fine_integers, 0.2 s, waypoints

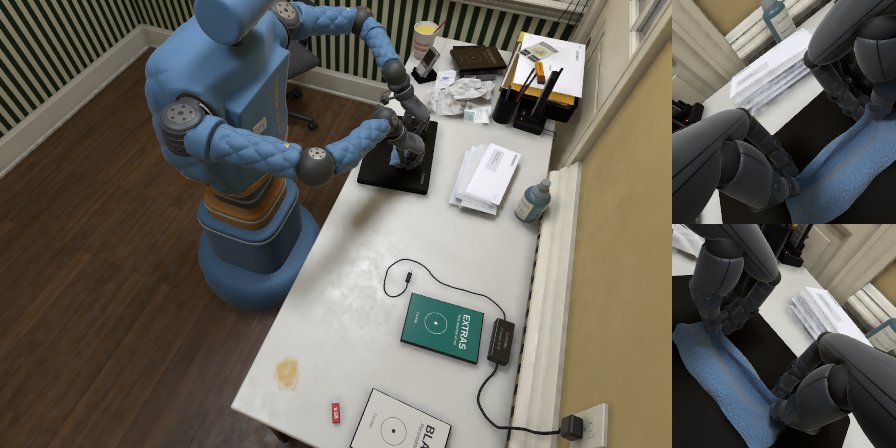R 568 138 47, -8 3 -100, 88 47 -5, 0, tips 16 37 124, 24 52 125, 6 52 125, -13 48 121. L 553 254 48, -5 -5 -100, -100 0 5, 0, tips 16 -36 124, 24 -51 124, 6 -52 126, -13 -48 121. Camera 709 -804 1025, -21 52 -82, 93 38 0
56813,13781,4689,-15724,-26267,214,0,1640,3729,12414,2387,5162,12496,560,5230,12522,-1264,4785,12100,55313,25394,4843,21684,-21686,-7,0,1636,-3582,12415,2380,-5067,12434,560,-5156,12584,-1264,-4789,12115

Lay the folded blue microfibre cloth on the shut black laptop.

56876,13747,4783,-15733,-26270,225,4,1840,5279,11864,2337,4562,12196,560,4880,12322,-1331,5131,12151,55361,25348,4931,21682,-21691,-3,0,1852,-5135,11866,2329,-4555,12186,560,-4758,12277,-1336,-5134,12166
